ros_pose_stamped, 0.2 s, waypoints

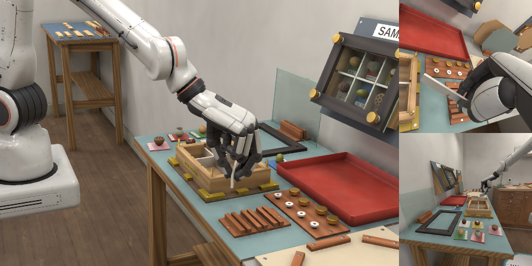R 485 -366 111, 5 -4 -100, 84 -54 7, 0, tips 22 55 175, 34 76 177, 8 77 177, -14 60 79, -31 59 72. Base. Camera 19 -1267 555, 37 87 -33, 92 -39 1
pose: {position: {x: 0.4848, y: -0.3664, z: 0.1114}, orientation: {x: 0.878, y: 0.478, z: 0.012, w: 0.032}}
gripper: {position: 0.0002}
thumb: {thumb_x: 0.0215, thumb_y: 0.0552, thumb_z: 0.1753}
index: {index_x: 0.0338, index_y: 0.0765, index_z: 0.1775}
middle: {middle_x: 0.0084, middle_y: 0.0769, middle_z: 0.1771}
ring: {ring_x: -0.0139, ring_y: 0.0601, ring_z: 0.0793}
little: {little_x: -0.0310, little_y: 0.0594, little_z: 0.0718}
base: {forward: 0.0000, left: 0.0000, turn_left: 0.000}

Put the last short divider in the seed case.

pose: {position: {x: 0.4872, y: -0.3517, z: 0.1117}, orientation: {x: 0.897, y: 0.441, z: 0.011, w: 0.032}}
gripper: {position: 0.0000}
thumb: {thumb_x: 0.0229, thumb_y: 0.0656, thumb_z: 0.1722}
index: {index_x: 0.0321, index_y: 0.0705, index_z: 0.1752}
middle: {middle_x: 0.0082, middle_y: 0.0709, middle_z: 0.1742}
ring: {ring_x: -0.0141, ring_y: 0.0604, ring_z: 0.0791}
little: {little_x: -0.0302, little_y: 0.0589, little_z: 0.0725}
base: {forward: 0.0000, left: -0.0001, turn_left: 0.000}
